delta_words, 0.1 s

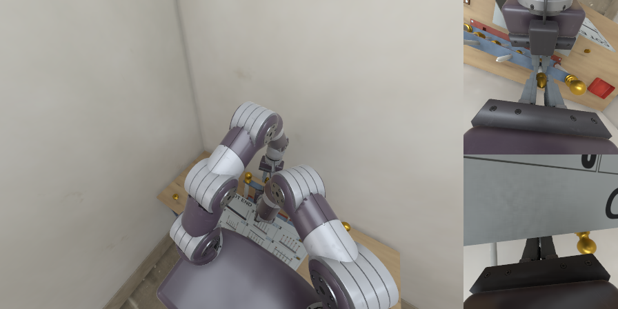R 164 718 390, 19 62 76, -97 0 24, 9. L 167 652 407, -4 99 -13, -93 1 37, 19. Base. Camera 972, 0 76 65, 100 0 0

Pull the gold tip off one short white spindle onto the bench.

R near 1 tipaway 0 close 9 L left 18 up 15 away 27 ccw 2 close 19 B500500500
